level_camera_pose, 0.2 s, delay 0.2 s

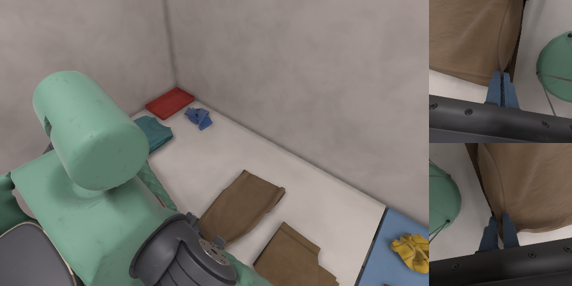R 10 1101 381, 15 89 43, 59 -43 68, 10. L -87 1100 463, 41 89 21, -60 43 -68, 3. Base. Camera 1124, 0 73 68, 100 0 0
R503775345515589543559457568010 L478775366541589521440543432003 B500500500

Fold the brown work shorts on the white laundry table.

R501775343519586548557451566005 L477775364545585526443550435001
